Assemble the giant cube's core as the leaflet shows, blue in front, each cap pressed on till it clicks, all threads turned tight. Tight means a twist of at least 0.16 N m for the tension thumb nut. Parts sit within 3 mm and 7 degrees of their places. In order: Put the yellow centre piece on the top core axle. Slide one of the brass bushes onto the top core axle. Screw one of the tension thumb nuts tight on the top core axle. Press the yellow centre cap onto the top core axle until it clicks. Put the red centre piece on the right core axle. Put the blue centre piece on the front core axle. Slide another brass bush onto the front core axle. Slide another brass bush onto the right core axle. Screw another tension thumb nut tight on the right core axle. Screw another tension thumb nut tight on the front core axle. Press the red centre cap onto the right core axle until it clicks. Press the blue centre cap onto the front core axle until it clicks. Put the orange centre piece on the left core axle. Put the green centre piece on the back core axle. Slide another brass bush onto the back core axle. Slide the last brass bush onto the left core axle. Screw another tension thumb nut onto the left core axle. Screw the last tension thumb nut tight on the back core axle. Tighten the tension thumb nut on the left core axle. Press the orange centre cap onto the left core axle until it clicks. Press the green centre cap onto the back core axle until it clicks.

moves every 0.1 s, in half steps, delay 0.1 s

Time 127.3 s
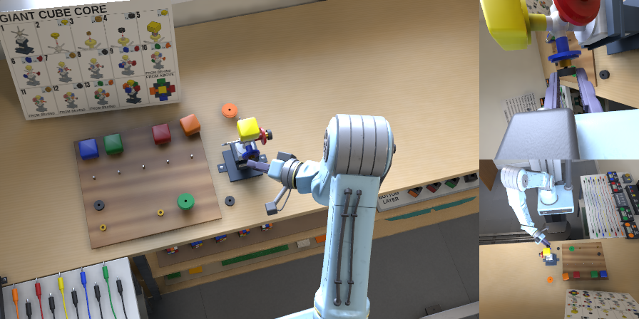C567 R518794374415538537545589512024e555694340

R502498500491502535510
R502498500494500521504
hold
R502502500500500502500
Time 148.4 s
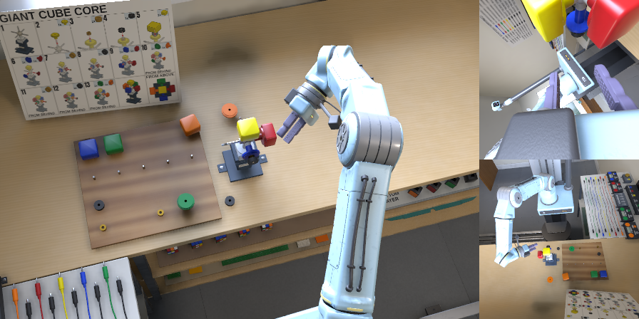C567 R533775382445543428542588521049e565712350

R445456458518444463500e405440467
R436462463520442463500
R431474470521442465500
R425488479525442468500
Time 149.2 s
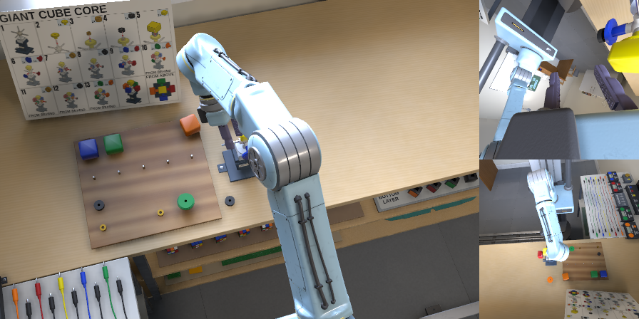C567 R504768372538573443533547582049e525697337

R417544516528440481500
R416550520530440484500
R414552523529438485500
R413554525529436487500
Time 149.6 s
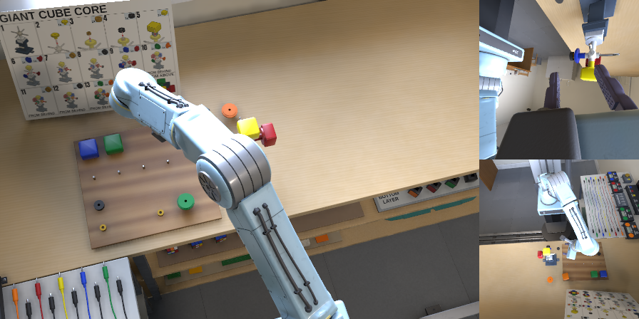C567 R486777375565574483497524597049e505703332

R415554526527438489500
R413556529526436493500
R414556532524434495500
R414560532523432496500
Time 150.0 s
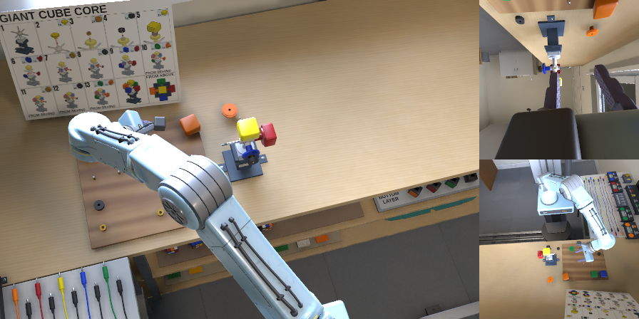C567 R467789381567568529454507589049e490710325

R412558531521432496500
R414556534519434498500
R413558536517432497500e476538495
R417556536513432498500e485538505
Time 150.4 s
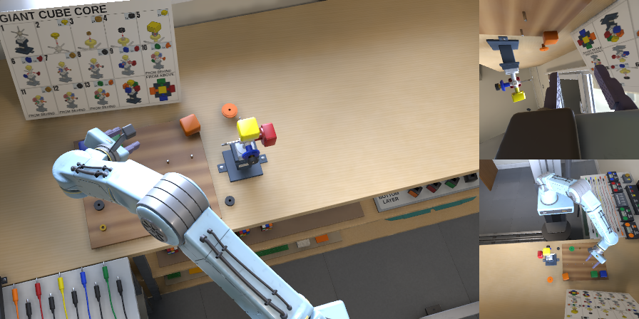C567 R448801388544559568417497556049e480719321

R418554534511432498500e489536506
R420554533509430498500
R429552531507432497500
R444544525505438495500
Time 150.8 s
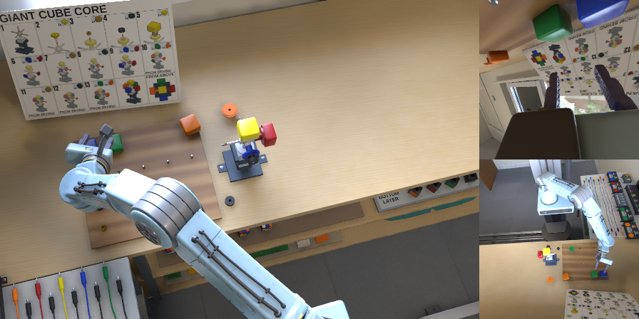C567 R430812396505552585400496508049e477727322

R460534518503448495500
R475524511501464496500
R490516510500478498500
R497506505500488500500
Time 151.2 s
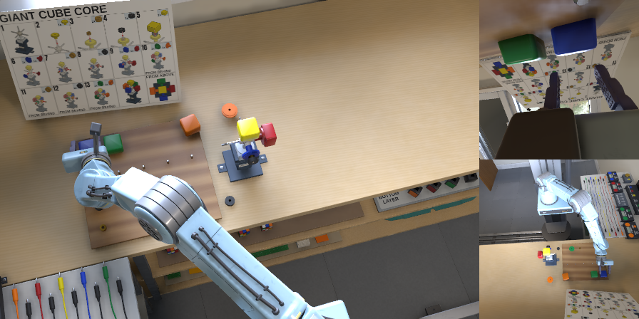C567 R421818399479550584403500476049e478732325

hold
hold
hold
R502512500500502500500
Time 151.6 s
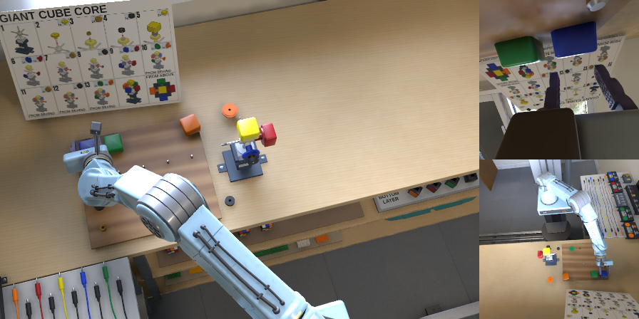C567 R421818399476550583404500472049e479732326

R500524500500504500500
R498532500
R500532500
R500526500
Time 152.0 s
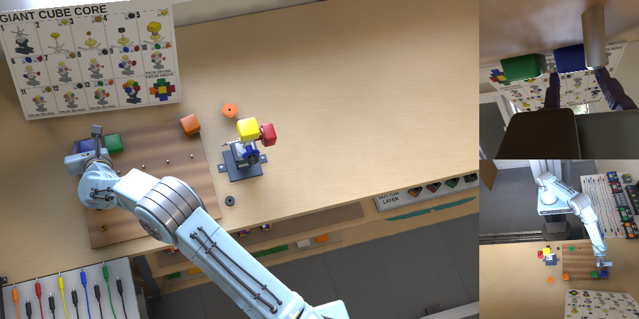C567 R421823399477550584403500474049e478736326

R498520498500500500481
R496508497
R498504500
hold
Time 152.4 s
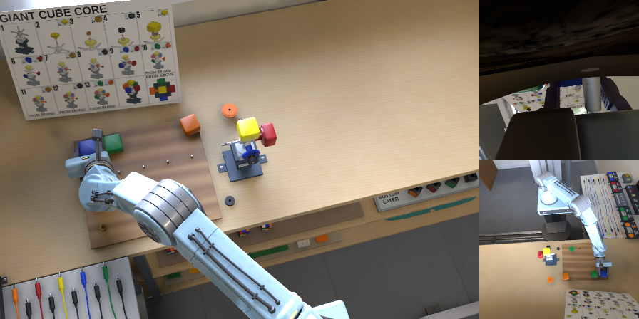C567 R421827399477550584403500474045e477740326

hold
hold
hold
R500486500
R502472498502502502500e508476502
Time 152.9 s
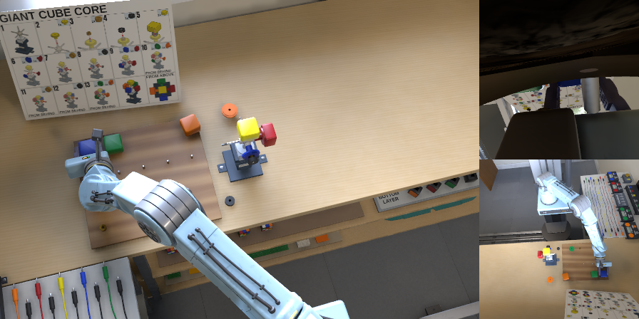C567 R421827399477550584403500474044e477740326

R508460491506508511500
R520460482512516521500
R544456466520526533500
R572454457525534540500
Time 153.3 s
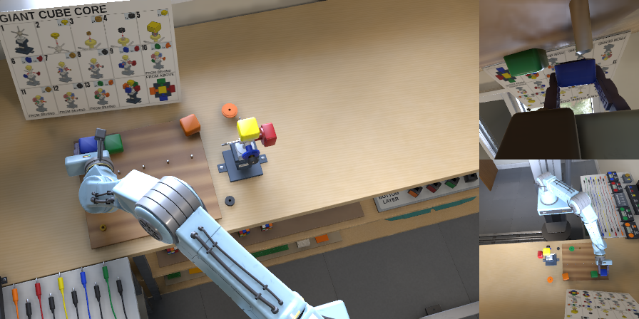C567 R424818396479542588402490482044e477731323

R595460456528538544500
R608470458528540544500
R614478460528540544500
R618482460528540544500e494500491
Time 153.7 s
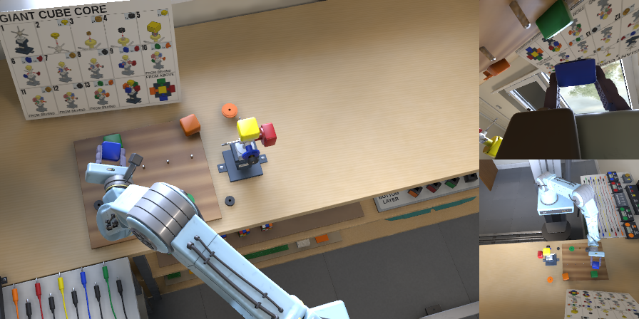C567 R442811387492523597407463501044e475726319

R618482460528538544500e487502483
R620482463529540547500e485506483
R620482461529540547500e495508497
R620486461527542546500e509502514
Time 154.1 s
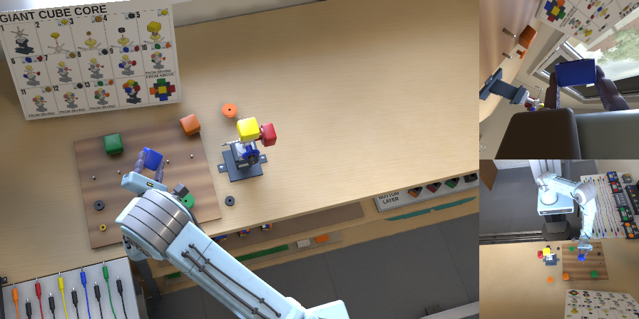C567 R467807379516505599428432515044e473726316

R620484461529542547500e523496529
R615484464529542547500
R612486469527540546500
R606486472525540546500
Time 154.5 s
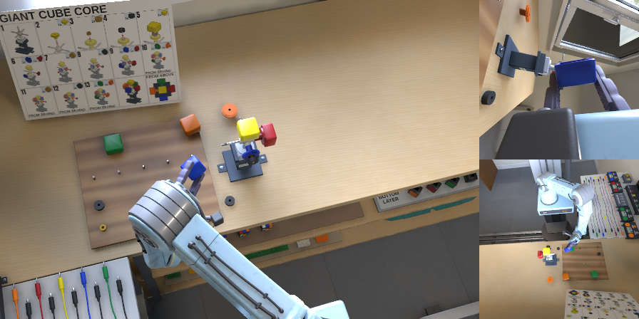C567 R492804371544496590461409515044e477725321

R588488479523536539500
R568492487520530535500
R542496496515522526500
R522498500509514514500
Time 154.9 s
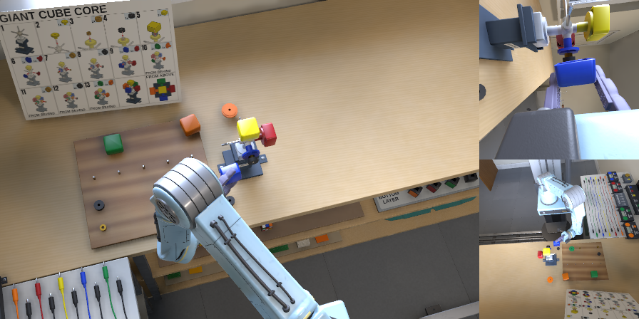C567 R511801366566498575493400504044e488721330

R508500502
R504500501500502502500
hold
R500500500
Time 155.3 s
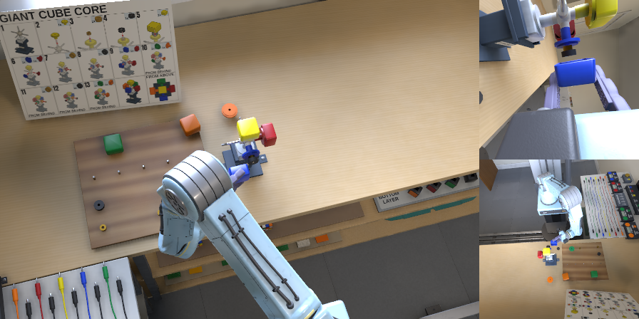C567 R514801367571500571500400500044e491721332

hold
hold
hold
R515502505
R531502510e521502518
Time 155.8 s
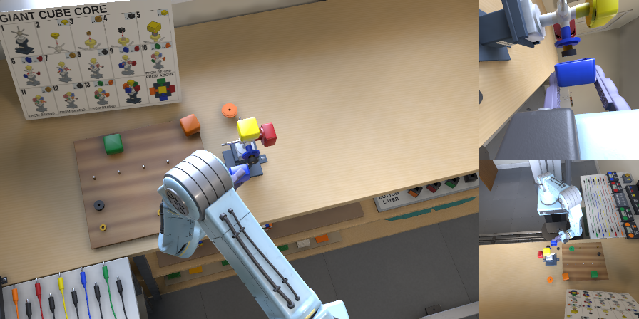C567 R514801367571500571500400500044e491720332

R542504515
R543504519
R524502525
R504500531
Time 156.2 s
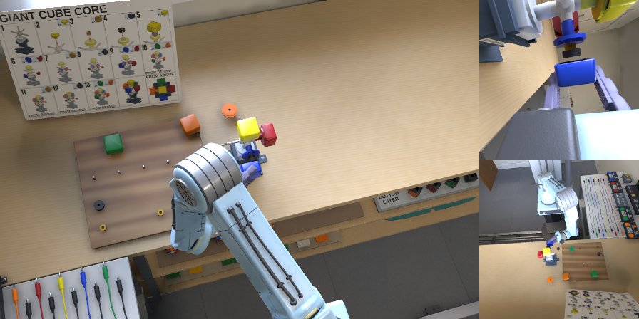C567 R523802370571500571500400500044e496721337

R493500525
R496500518
R499500516
R500500518
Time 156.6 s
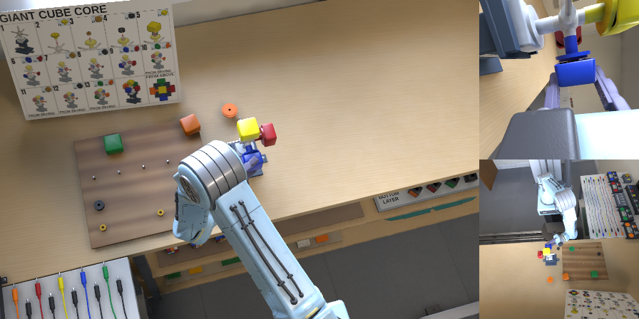C567 R522802375571500571500400500044e497721337

hold
hold
R500500512
hold
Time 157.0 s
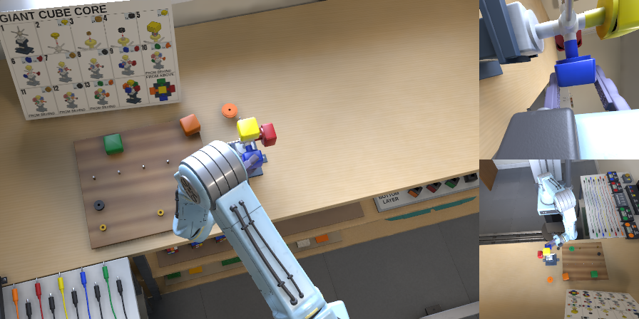C567 R522802376571500570500400500044e497721337

R500500510
R499500504
R500500498
R501500496
hold
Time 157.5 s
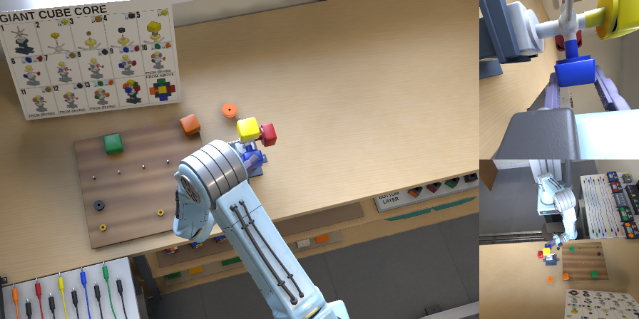C567 R522802376571500571500400500044e497721337

hold
R500500498
R500500500500500500510
R500500500500500500505
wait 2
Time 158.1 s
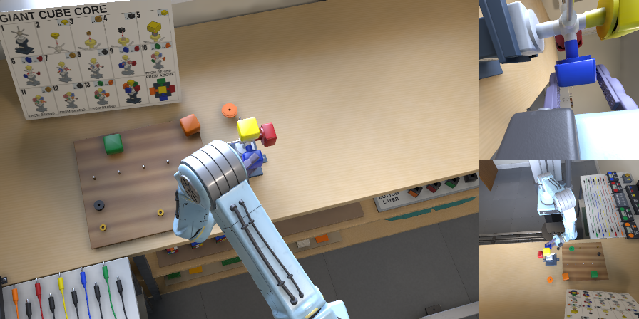C567 R522802376571500571500400500049e497721337

R500500498
R498502491
R494504480
R490504469
R489502463498498500500e489500492
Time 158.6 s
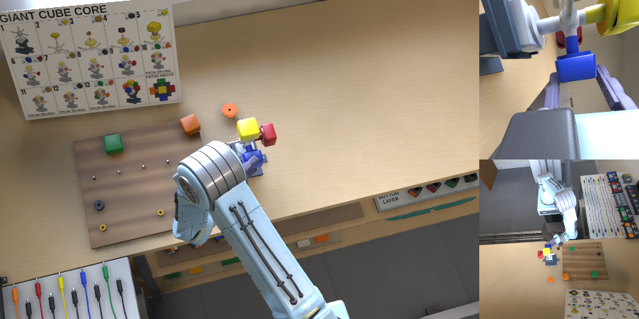C567 R522802374571500571500400500049e496721337

R480494469488490500500e500480490
R467484483474482499500
R447472500460472496500
R428464514452462496500
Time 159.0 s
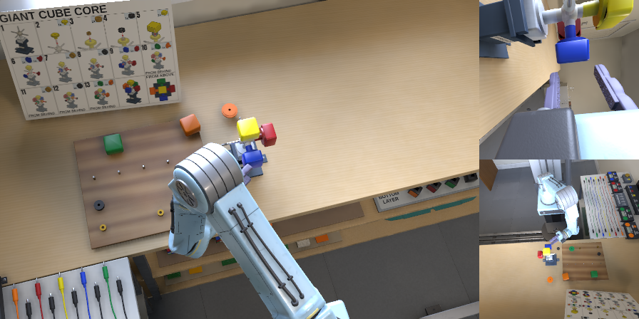C567 R517801368565507575499401510049e496717334

R420462533445460497500
R423462550444458497500
R435466571442456496500
R450470586442456496500
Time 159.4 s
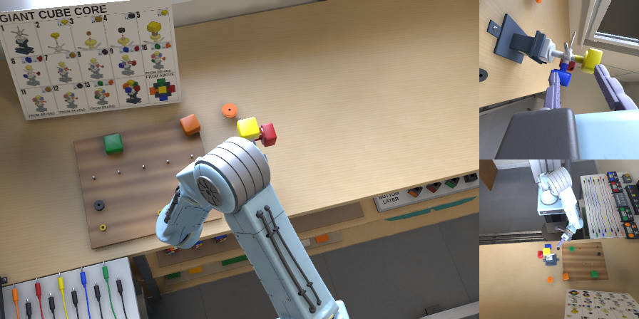C567 R501793374543536583487412545049e507698329

R473480595445460497500e604466521
R489490594449462498500
R501502586455464499500
R508514571463470501500
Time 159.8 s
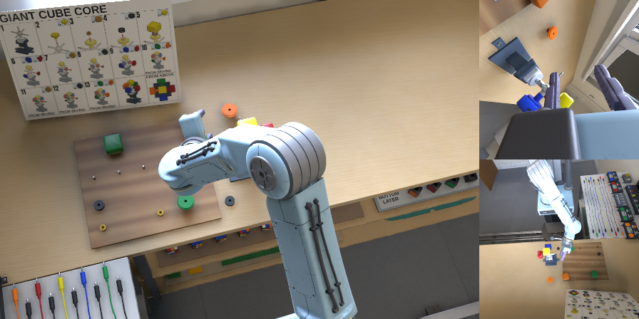C567 R493788393521567571467436569049e527690332

R514522562467476500500e535524527
R516526560469478500500e530532533
R517534556471478500500e542546543
R522542553471478500500
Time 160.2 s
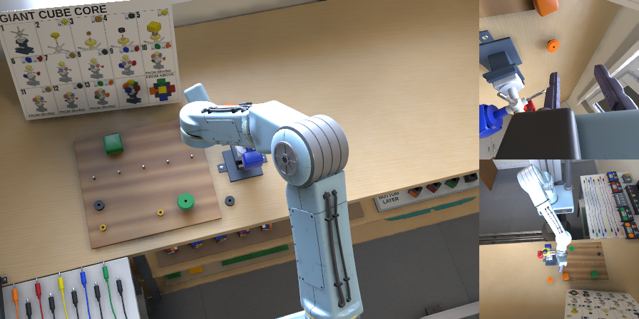C567 R495792407509583555451456575049e536695338

R524548552470476498500
R529554547468476498500
R535562538466474497500
R540570533466472497500
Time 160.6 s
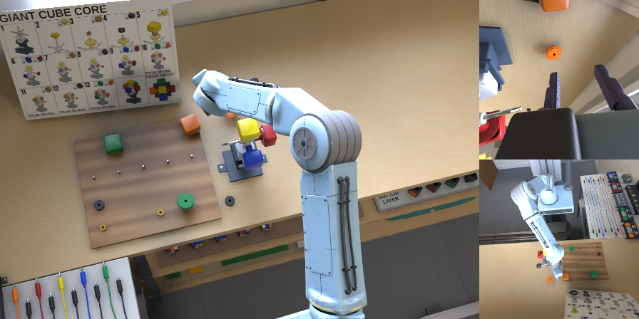C567 R501802418503593536438474574049e546710350

R544574525464472499500
R544574515464472499500
R533558507470476498500
R518534502480484498500
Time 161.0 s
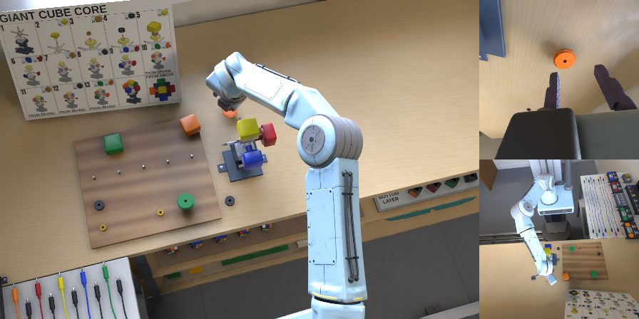C567 R510818424499600509423493564049e552731358

R508514500490490498500
hold
hold
R502510500
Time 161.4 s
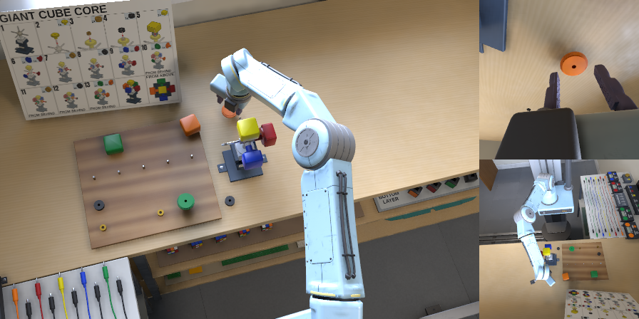C567 R513822424500600500418500558049e551738360

R506520499
R504528499
R502528500
R500524502
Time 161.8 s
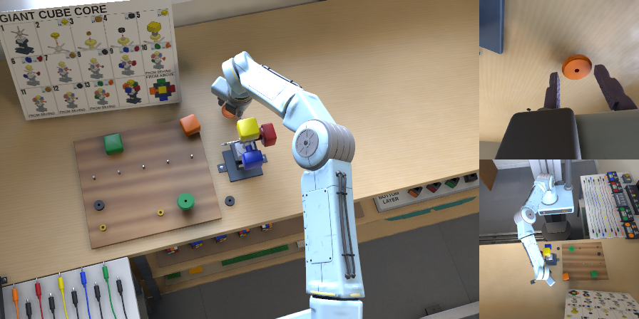C567 R514826424500600500418500558049e551740360

R498518502500500500480
hold
R498502502
hold
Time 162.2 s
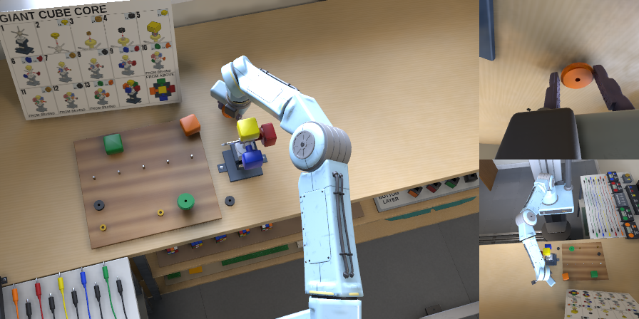C567 R513830424500600500418500558044e550743361

hold
hold
hold
hold
R500484500
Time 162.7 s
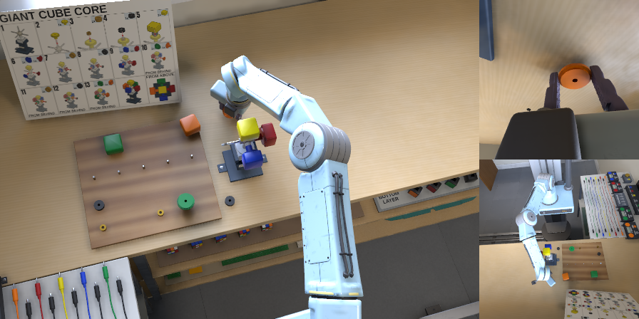C567 R513830424500600500418500558043e550743361

R498468500500500498500
R493462496507504487500
R482464488513506474500e461454490
R469460473520508459500
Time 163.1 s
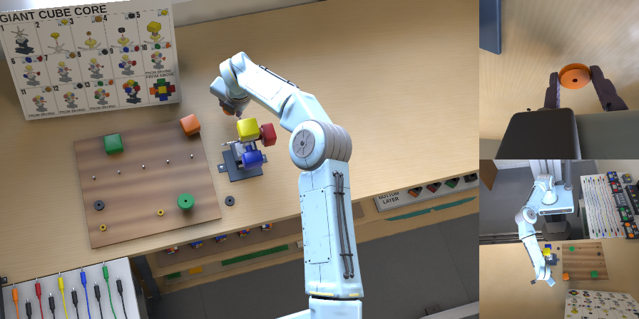C567 R513825424504600502419502559043e549738360

R459452459527512448500
R454452444530514443500
R455452432530514441500
R458456424531514439500
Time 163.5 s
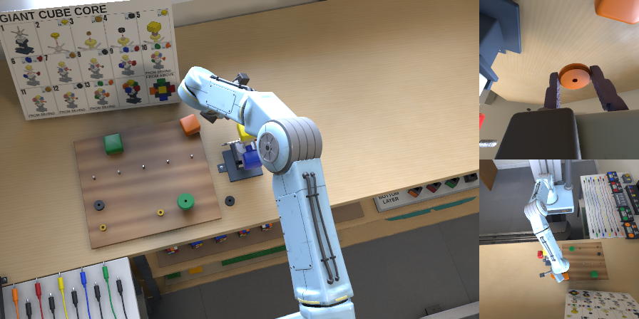C567 R504816415538591517428518567043e529725354

R458458422531514439500
R461458421531514439500e376510436
R469458420531514439500
R487458422531514439500
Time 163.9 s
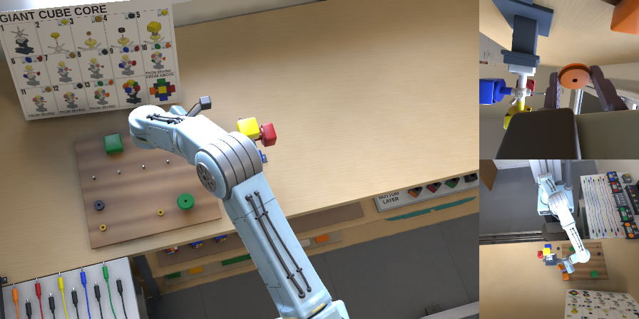C567 R496807399574560529446529579043e501722341

R499458424530514441500
R511464437527514448500
R516472452523512456500
R514484472515508468500
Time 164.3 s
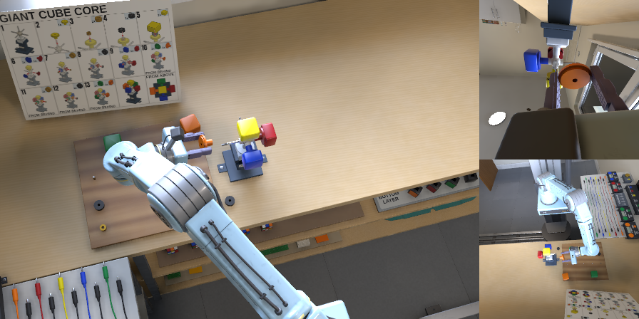C567 R495798383594518529467528590043e482728327

R509492485508504479500
R505496495504502491500
hold
hold
